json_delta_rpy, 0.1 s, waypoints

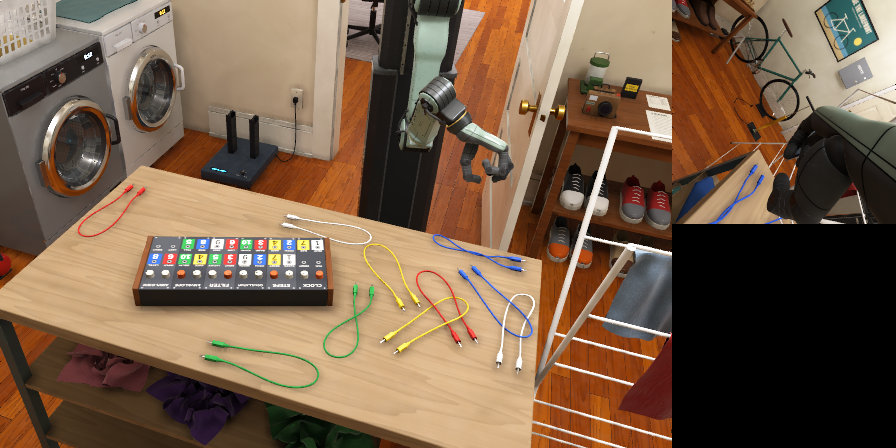R 412 137 184, 37 12 -92, 2 99 13, 13, tips 22 34 129, 24 79 131, 8 53 90, -14 48 80. Base. Camera 1675 -309 993, -80 5 -60, 1 100 6

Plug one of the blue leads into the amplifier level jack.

{"arm": {"position": {"x": -0.9, "y": 1.0, "z": -0.2}, "rotation": {"roll": -0.5, "pitch": 0.0, "yaw": -0.2}, "thumb": {"thumb_x": -0.1, "thumb_y": -0.1, "thumb_z": 0.0}, "index": {"index_x": -0.4, "index_y": -0.7, "index_z": -0.1}, "middle": {"middle_x": 0.0, "middle_y": 0.1, "middle_z": 0.5}, "ring": {"ring_x": 0.0, "ring_y": 0.0, "ring_z": 0.5}}, "base": {"forward": 0.0, "left": 0.0, "turn_left": -2.8}}
